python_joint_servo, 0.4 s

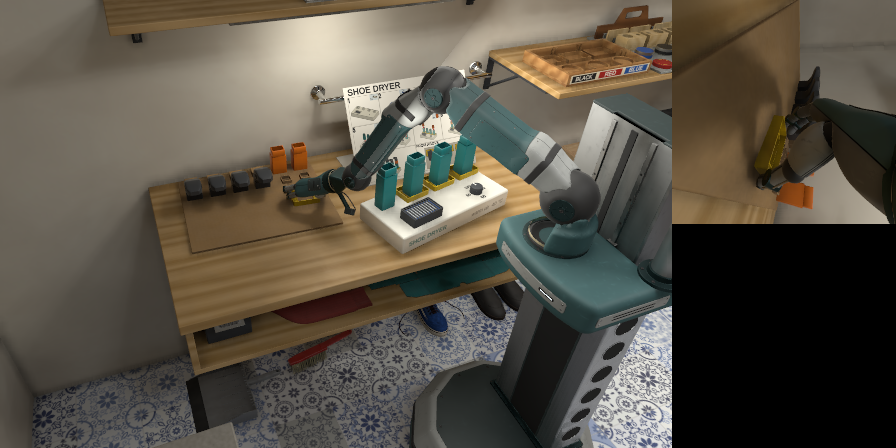R joints 55 57 95 -32 -56, 440 -580 826, -11 -71 -69, 97 -24 9, 80, tips 15 -2 124, 24 93 125, 6 93 125. Torso joints 628. Base. Camera 840 670 1751, -29 -73 -62, -93 36 1
arm.servo_j([0.963, 0.995, 1.650, -0.554, -0.972])
arm.gripper.move(0.080)
arm.move_thumb(0.015, -0.002, 0.124)
arm.move_index(0.024, 0.093, 0.125)
arm.move_middle(0.006, 0.093, 0.125)
torso.move(0.628)
base.move(0.000, 0.000, 0.000)

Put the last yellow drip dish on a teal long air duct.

arm.gripper.move(0.059)
arm.move_thumb(0.015, 0.014, 0.125)
arm.move_index(0.024, 0.087, 0.126)
arm.move_middle(0.006, 0.083, 0.124)
